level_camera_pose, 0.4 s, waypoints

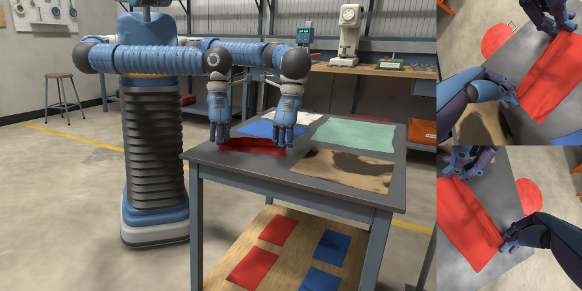R 15 304 924, -3 90 43, 5 43 -90, 0, tips 14 35 143, 24 46 144, 6 47 143, -11 42 137. L 202 304 891, 16 90 40, 35 -43 83, 0, tips 15 -35 144, 24 -47 143, 6 -46 143, -11 -42 138. Camera 1141, 1 34 94, 100 -2 0
R504576481497590543505543410000t500500500i500500500m500500500r500500500 L551576473516590540535457583000t500500500i500500500m500500500r500500500

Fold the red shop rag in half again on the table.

R503579479497589545505545411000t501509499i498493497m500497499 L550579471518589541535455582000t501490499i498506497m500504498
